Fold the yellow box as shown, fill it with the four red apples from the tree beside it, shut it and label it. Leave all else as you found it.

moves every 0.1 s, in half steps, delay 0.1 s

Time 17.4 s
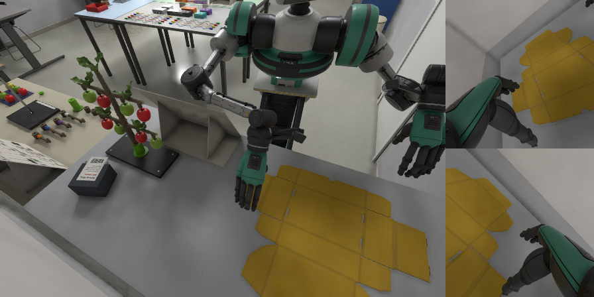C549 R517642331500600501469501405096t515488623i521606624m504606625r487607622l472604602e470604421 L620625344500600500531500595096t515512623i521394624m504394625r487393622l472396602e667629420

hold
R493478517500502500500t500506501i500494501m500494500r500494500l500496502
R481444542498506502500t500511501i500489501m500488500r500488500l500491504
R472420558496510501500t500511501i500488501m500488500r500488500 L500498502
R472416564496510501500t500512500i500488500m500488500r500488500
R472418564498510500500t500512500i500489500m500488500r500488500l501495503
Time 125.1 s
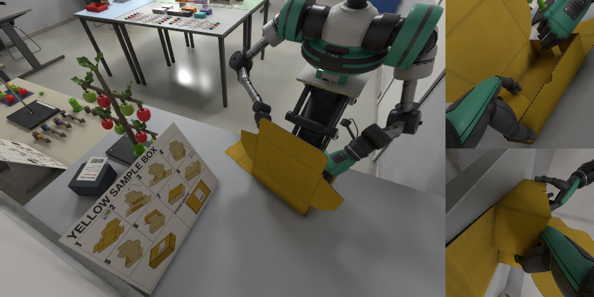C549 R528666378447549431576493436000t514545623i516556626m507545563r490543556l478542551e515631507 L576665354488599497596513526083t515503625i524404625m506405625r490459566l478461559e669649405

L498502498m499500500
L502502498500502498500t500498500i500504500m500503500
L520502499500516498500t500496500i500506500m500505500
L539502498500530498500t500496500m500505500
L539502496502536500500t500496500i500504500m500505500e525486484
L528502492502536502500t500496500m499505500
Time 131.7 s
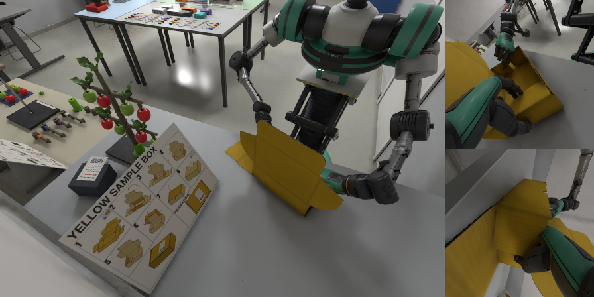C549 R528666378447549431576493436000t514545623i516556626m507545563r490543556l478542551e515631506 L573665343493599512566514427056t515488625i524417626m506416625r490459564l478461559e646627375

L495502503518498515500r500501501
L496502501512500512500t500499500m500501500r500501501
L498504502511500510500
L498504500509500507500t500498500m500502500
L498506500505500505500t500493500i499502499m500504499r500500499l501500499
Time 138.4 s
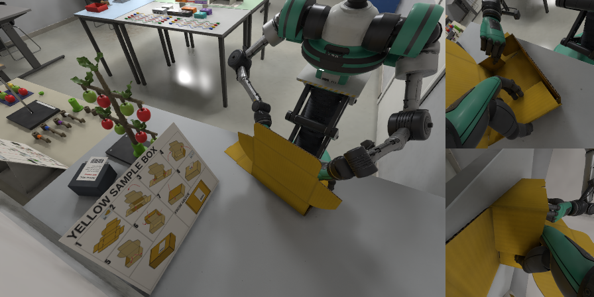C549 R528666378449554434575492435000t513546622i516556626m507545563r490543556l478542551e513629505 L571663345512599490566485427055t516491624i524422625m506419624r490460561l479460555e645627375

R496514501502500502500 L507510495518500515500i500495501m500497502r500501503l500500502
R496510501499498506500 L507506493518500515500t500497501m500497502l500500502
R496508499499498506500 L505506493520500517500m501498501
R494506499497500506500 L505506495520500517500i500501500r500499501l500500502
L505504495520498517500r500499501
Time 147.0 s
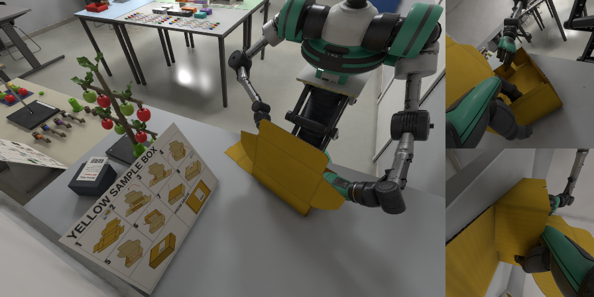C549 R527666378447551432576492435000t514545623i516556626m507545563r490543556l478542551e514630506 L574666341487598516566521428036t513494624i522442624m506443623r489454559l479459552e646628376

hold
hold
hold
Li499504500m499502500
Li498508499m498511498
Li497508499m498510499
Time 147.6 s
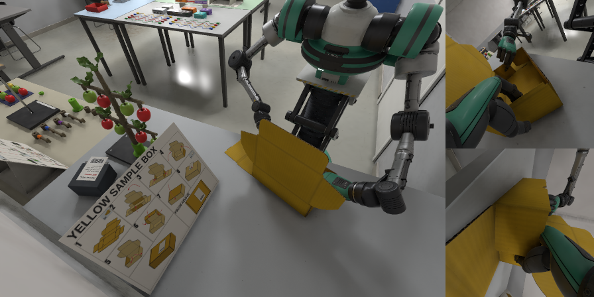C549 R527666378447551432576492435000t514545623i516556626m507545563r490543556l478542551e514630506 L574666341487598516566521428029t513487625i522443624m506443623r489454559l479459552e646628376

Li498508499m499511498
Li499510497m500513494
Li500513495m501515491
Li500513494m502512492
Li501507496m502507494
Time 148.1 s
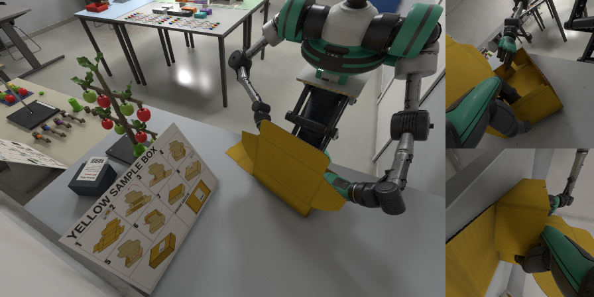C549 R527666378448551432576492436000t513545623i516556625m507545563r490543556l478542551e514630506 L574667341487598517566521428020t513487625i520452623m503452622r489455558l479459552e646628376

Li502500499m501502496
Li503495501m501498498
Li502492501m501495499
Li500492501m502494500
Li498495500m502496501
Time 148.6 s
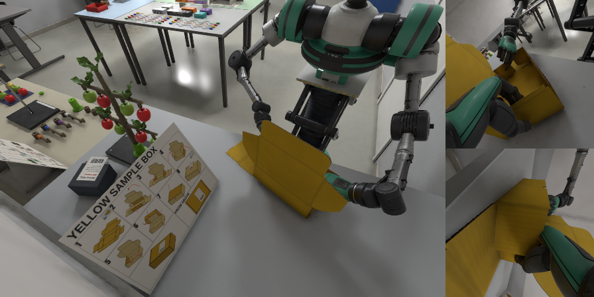C549 R528666378448551432576492436000t513545623i516556625m507545563r490543556l478542551e514630506 L574667341487598517566521428022t513487625i523449623m504450620r490455558l479459552e646628376

Li497500500m501500503
Li497505500m499507501
Li499508499m498509500
Li500508499m498510499
L504516499i501509498m500511496
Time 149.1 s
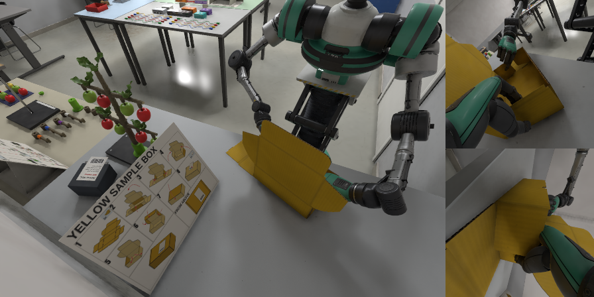C549 R527666378448551432576492436000t513545623i516556625m507545563r490543556l478542551e514630506 L574667341487598517566521428022t513487625i520449623m504449624r489455558l479459552e646627376

L504522499i501509497m501509494
L504530499504500499500m501504495
L507536497i500502498m500498498
L507540497i499495501m499493500r500499502
L509542497i499492501m500491500
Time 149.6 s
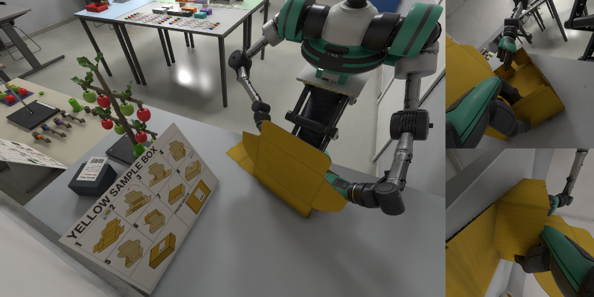C549 R527666378447551432576492436000t513545623i516556625m507545563r490543556l478542551e514630506 L574667341485597517565522428017t513487625i522455622m504454621r490455556l479459552e646628376

L506544499507498495500i498492501m500495501
L506542501i497493500m500501501
L506540503i498499499m500504501
L506540503i500505499m500508500
L503540505m501509499
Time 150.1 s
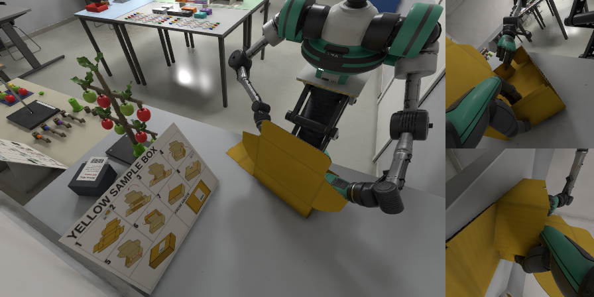C549 R527666378448551432576492436000t513545623i516556625m507545563r490543556l478542551e514630506 L573668341485598515566521428026t513487625i519444623m504447622r490456554l478459552e646628376

L503540505i502505500m501509498
L503538505m501505498
L503536505t501498500m500499499
Lt502497499m499492500
Lt502496499m499491500
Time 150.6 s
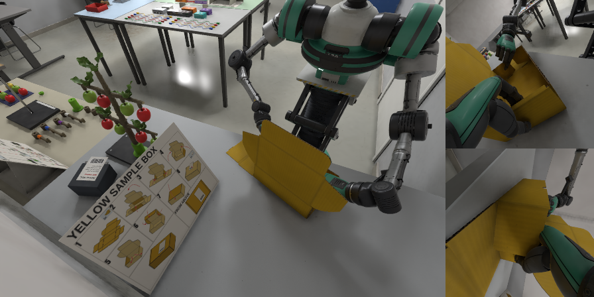C549 R527666378448551432576492436000t513545623i516556625m507545563r490543556l478542551e514630506 L573669342485598515566521428020t513488625i521450623m505456621r490456554l478459552e646629377

Lt503495499m499494501
Lt503494500m500499501
Lt503492500m500502501
hold
Lt501497501i500499501m501500501r500500506l501501502
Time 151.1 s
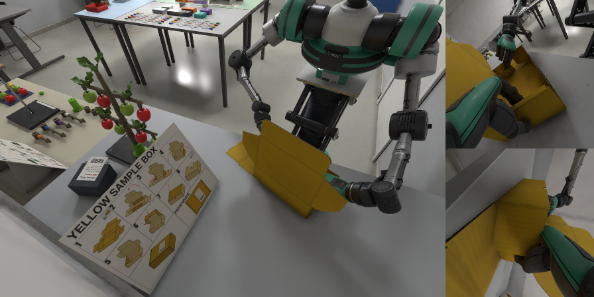C549 R527666378448551432576492436000t513545623i516556625m507545563r490543556l478542551e514630506 L573669342485598515566521428022t514487624i521450623m504449622r490456554l478459552e646629377

R499506496 L506528501507500493500t501492500i503498502m502499503r500504512l500502508
R499506494 L511520496504500488500
R501506492 L514510490500500486500i502501502m501501502l500501506
R502506490 L514504488498500488500t501487498i500500499m500500499r500501509l501500501
R504506490 L510506487496500487500t502475494i498507496m500506495r500500505l501499498
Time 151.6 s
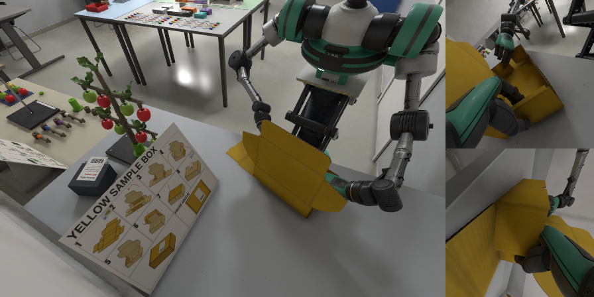C549 R528666378448551432576492436000t513545623i516556625m507545563r490543556l478542551e514630505 L574668341489599512566516427018t515482625i524448625m506448625r490459559l478461559e646628376

R504506490 L507510491492500485500t504461486i496516492m499516490r499500500
L505510495490500484500t505456481i494521489m498521487r499499498l501500497
L505510497490500484500t505459481m498520488r500499498l501500498
L502510498490500486500t505459480i498517491m499515491r500499498l501500498
L504510499492500489500i496516492r500500498l500500498
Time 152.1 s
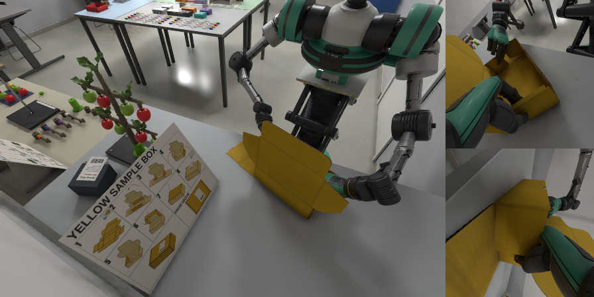C549 R529666376448551432576492436000t513545623i516556625m507545563r490543556l478542551e514631504 L576668339502600501567500426003t515471623i522453623m506453622r490457559l479460556e646627375

L504508499493500491500r500500498l500500498
L505508497493498491500r500500498l500500498
L505510497493498491500
L505510497493500491500l500499498
L505510497495500493500
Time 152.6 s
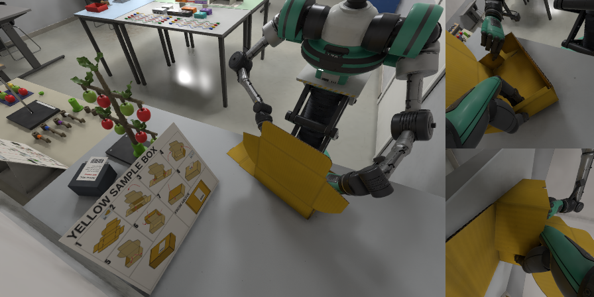C549 R529666376448551432576492436000t513545623i516556625m507545563r490543556l478542551e515631504 L576668339508600495567490426003t515471624i522453624m506453622r490457556l479460553e646626375

hold
L505508497498500498500
Lt504459480m499514492l500499499
hold
R494508499500498502500t507537476i509460474 L508508503500496498500
R488508500500490502500 L510508516500490498500
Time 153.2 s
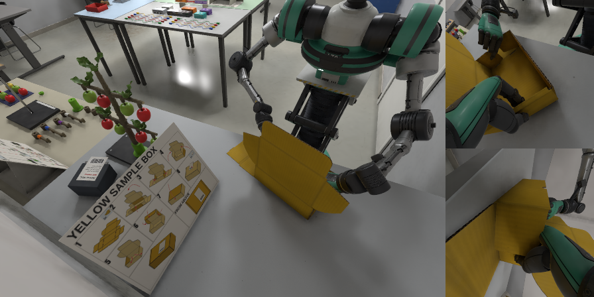C549 R529666376448551432576492436000t513545623i516556625m507545563r490543556l478542551e515631504 L576668339511599492566487426003t515471624i522454624m506453622r490457556l478459551e646626375

R484508501501486504500 L510508526498484498500
R479508503501484504500 L507508530498484498500
R480508501500484502500 L505508531500484498500
R478508500500484500500 L503508531500484498500
R480508501500484502500 L503508531500484498500t504458479i496514492m499512493
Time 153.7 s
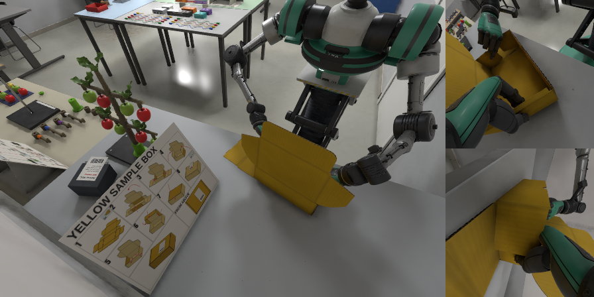C549 R527666376456551426584493446000t513545623i516556625m507545563r490543556l478542551e507621503 L578668345512599493575487435003t515472624i522454623m505454622r490457556l478458551e652631378

R478506500500484502500 L503508531500484498500
R482506501500484502500 L505508533500484498500
R480506499500484502500 L503508533500484498500
R480506499500484502500 L503508533500484498500
R480506501500486502500 L503508533500484498500
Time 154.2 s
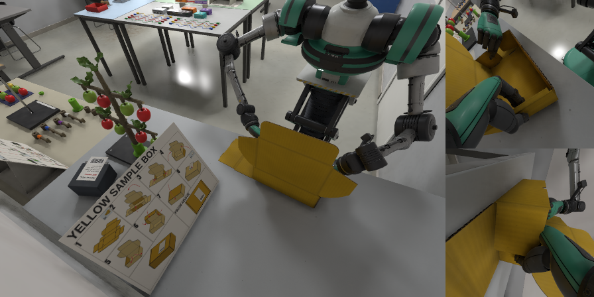C549 R524666376468551420591492459000t513545623i516556625m507545563r490543556l478542551e500605497 L579668353513599495583486447003t515472624i522454623m506454622r490457556l478458551e658636382

R484506501502490502500 L502508525500488498500
L502508512500494498500i496513493m499512494
R492506499500498502500
hold
hold
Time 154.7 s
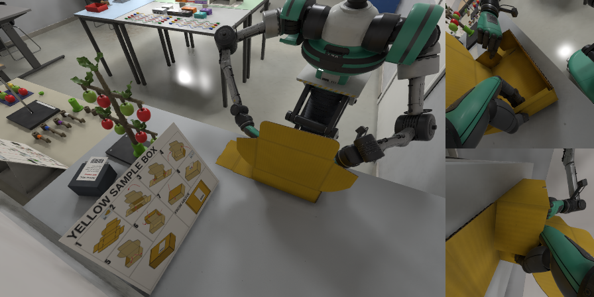C549 R522666377475551418594492466000t513545623i516556625m507545563r490543556l478542551e498597493 L579668358513599496588486454003t515472624i523454623m505454623r490457556l478458551e661638385

L502508502502500500500
L504506499505500509500
L509506497509500520500
L511508494514500525500t503458478
L513508494514500525500
